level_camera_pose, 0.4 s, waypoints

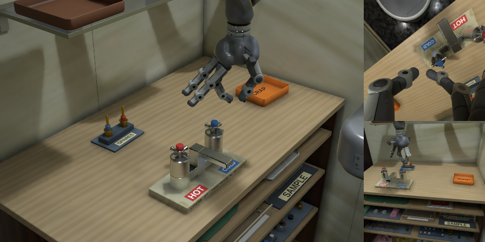R 143 637 1220, 0 100 0, -97 0 -23, 14, tips 0 -24 174, 30 124 158, 0 14 175, -30 124 158. Camera 860, 0 51 86, 100 0 0
R536659555500600500403500477014t500500500i500500500m500500500r500500500

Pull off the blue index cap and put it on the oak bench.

R522659551500600500401500487029t500496502i500502498m500511504r500502498
